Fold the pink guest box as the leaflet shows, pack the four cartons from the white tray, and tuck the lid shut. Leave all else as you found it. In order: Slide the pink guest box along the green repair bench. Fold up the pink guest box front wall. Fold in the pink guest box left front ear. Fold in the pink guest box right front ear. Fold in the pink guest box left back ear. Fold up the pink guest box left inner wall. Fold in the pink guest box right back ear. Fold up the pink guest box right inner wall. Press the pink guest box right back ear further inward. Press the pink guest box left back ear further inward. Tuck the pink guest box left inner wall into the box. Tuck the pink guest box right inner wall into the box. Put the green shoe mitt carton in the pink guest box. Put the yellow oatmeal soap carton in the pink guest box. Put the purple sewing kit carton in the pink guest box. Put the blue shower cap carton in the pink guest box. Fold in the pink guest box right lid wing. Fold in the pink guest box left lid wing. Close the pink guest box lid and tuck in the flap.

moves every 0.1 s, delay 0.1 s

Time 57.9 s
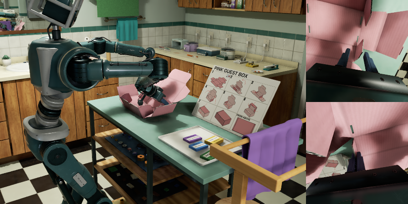C519 R523653673560567545443496582002e509583584 L494645718490599490450504586042e425581721

L499517498500500500460
L500506499500500500460
hold
hold
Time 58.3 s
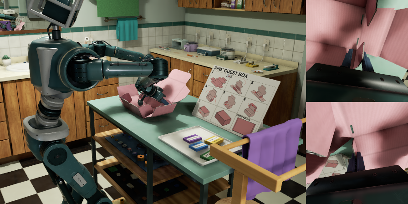C519 R523653673560566545443496582002e509583584 L493653717490599490450504586018e425585721

hold
hold
hold
R501503500499500500522
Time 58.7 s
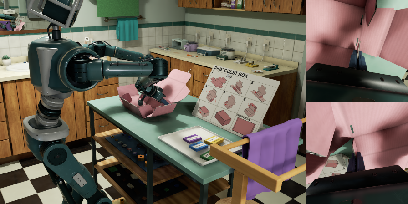C519 R523653673560566545443496582002e509583584 L493653717489599490450503586003e425585721

hold
hold
R501501500500501499500
hold
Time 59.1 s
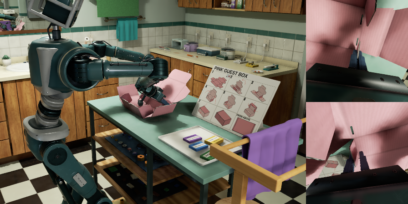C519 R523654673560567545443496582024e509583584 L493653717489599490450503587002e425585721

hold
R499498499
R492488494
R484478488501503502540
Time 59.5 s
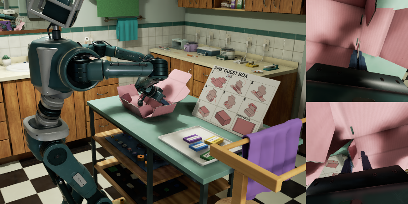C519 R522653673560567544443497582024e509582583 L493653717489599490450503586002e425585721

R483477487502518511540
R485482489503533521540 L500501500501499498500
R485485491504541526540 L499502500504499494500
R485486490505543527540 L497502498507500489500
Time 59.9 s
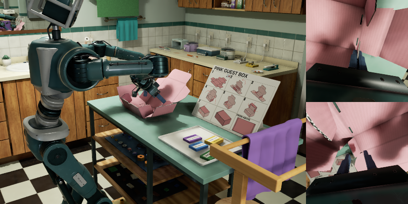C519 R515644668557577528475485596049e509579586 L493653717490599491449503586002e423584723

R484486489505543527540 L494502497509500485500
R484488488504542527536 L493503496511500483500
R483491488504543527500e500502499 L492504496512500481500e473484519
R484495489504542526500 L492505495512500480500
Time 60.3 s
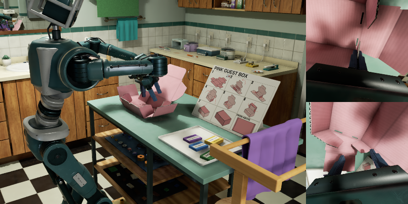C519 R508639663531595504544482588085e509580587 L490654715513599506450502586002e412578732

R489506492504536523500 L492506495512500481500
R495515496503528518500 L494506495511500482500
R499512499502515510500 L495505496510500485500
R499505501501505503500 L496504497508500488500
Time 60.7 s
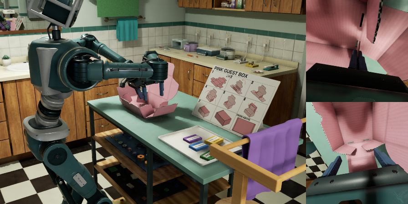C519 R505641660501600500584499555098e509585584 L487656713540589522450500587002e406577736

L498503499504500493500
R500500500
hold
hold
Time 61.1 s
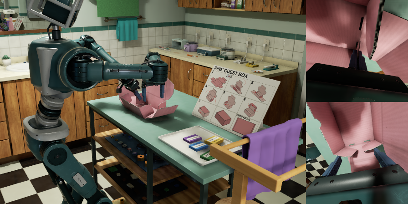C519 R504642660500600501584499554098e509585584 L486657713547584527450500587002e405578737

hold
hold
R500500500
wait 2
R501511498
R503520497500499500500
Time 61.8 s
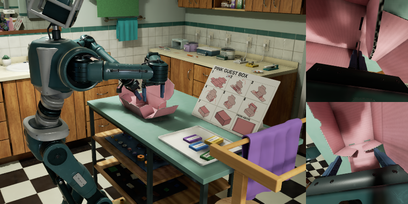C519 R504642660501600501584499554098e509585584 L486657713547584527450500587002e405578737

R503518499
R502510502500500500497
R501507504
R502508505500500500490
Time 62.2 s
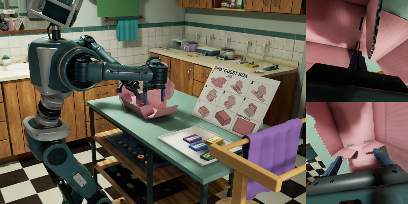C519 R506647660500600500584500554095e509588585 L486657713547584527450500587002e405578736

R502509506
R502508505500500499491 L501500500500500499524
R501508503
hold
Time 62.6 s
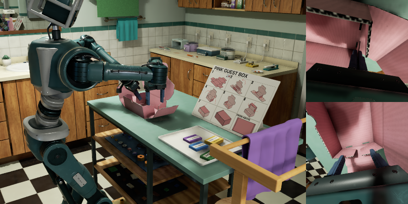C519 R507648662500600500584500555077e508588587 L486657713547584527450500587007e405578737

hold
hold
hold
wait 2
L499498500
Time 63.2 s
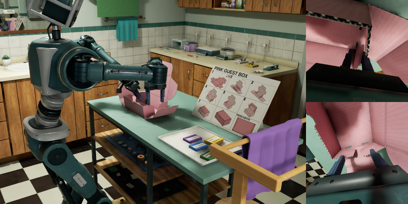C519 R507648662501600500584499555077e508588587 L486657713548584527450500587026e405579737

L494486497
L487471494500500500494
L479457498498500500500
L473450506495499499500
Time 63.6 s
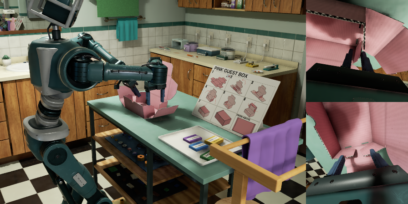C519 R507648662501600500584499555077e508588587 L482648711548584527451501587021e402575738

L471451521487497497500
L470459535479495496500
L471476548475494495500
L473493556474494494500
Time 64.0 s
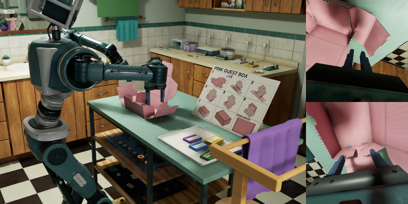C519 R507648662501600500584499555077e508588587 L468628725552585506446527580020e369570745

R498506499500500501500 L475509557474494494500
L479521555474494494500
L487538542475494494500
L496552525476495494500e504523501
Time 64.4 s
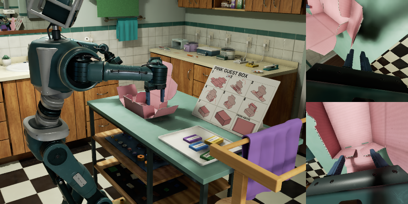C519 R507648662501600501584499555077e508589587 L459635746559579482444556561020e354577744

L507553504483496495500e516523502
L515547488490497497500e521521502
L517533478e521513502
L515519478499500500500
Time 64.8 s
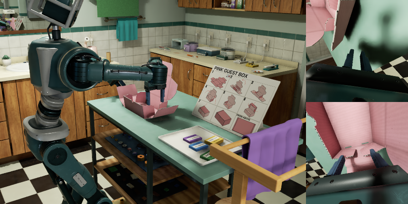C519 R507648662501600501584499555077e508589587 L463657745565570469445571544020e362588745

L509507486
hold
hold
hold
L505497492500500500506
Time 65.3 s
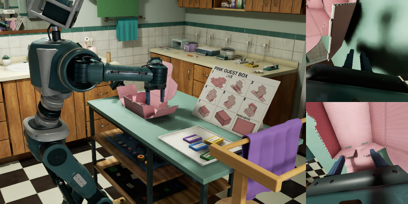C519 R507648662501600501584499555077e508589587 L466659742565570469445571544020e364589745

L509493486500500500530
L507490488
L502490493500500500530
L501489494
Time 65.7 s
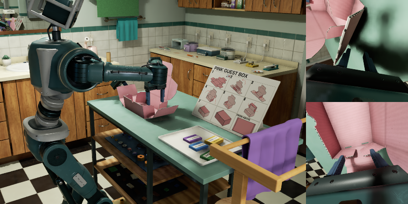C519 R507648662501600501584499555077e508589587 L468656737565570469445571544048e364587745

L504487491501501500500
L511483487505505498500
L516481482509510496500
R498507499 L519483478511512495500
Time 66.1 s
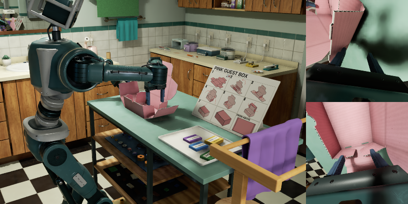C519 R507648662501600501584499555077e508589587 L471649732565570469449570550064e366583746

R498508499500500500488 L521485476511513494500
R498509499 L522489476511513494500e522491499
R497508498500500501481 L522494476512513494500
L522497475513513494500
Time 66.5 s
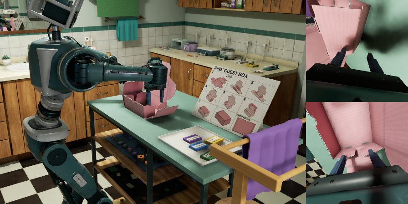C519 R507649662501600501584499555061e508589586 L480643722565570469466563570064e376580745

R498506499499500500490 L521501475513512495500
L518505477510506499500
L513510480507500502500
L509513485506497504500
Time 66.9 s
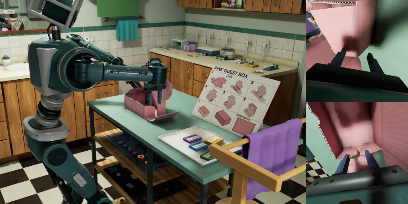C519 R506650662501600500583500555047e508589587 L487644713564571471478552582064e384577744

L505516491507495505493e522492493
L502517495509494507500e519502494
L499517498511493508481e516506495
L497518501513492508500
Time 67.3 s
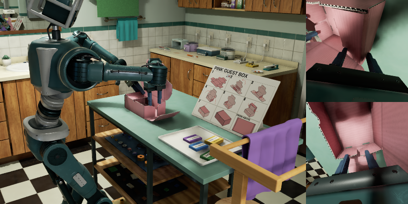C519 R506650662501600500584500555047e508589587 L490650709559579486468538587055e396574740

L495519501512492509490
L494517502512492509490
L494516504512492509482
L495515504512492509500
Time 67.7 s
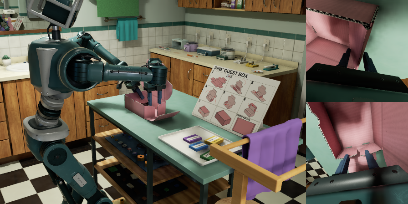C519 R506650662501600500584500555047e508589587 L488655710551586506456520588036e402574738

L496515503512492509500
L496518503508494506500
L497519503
L497514503
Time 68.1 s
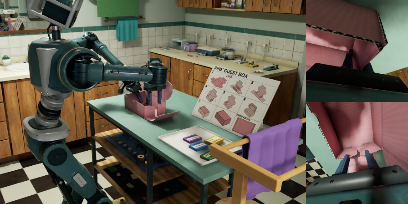C519 R506650662501600500584500555047e508589587 L487661710541588526445501584024e411575733

L497512503500500502476
L497512504
hold
hold
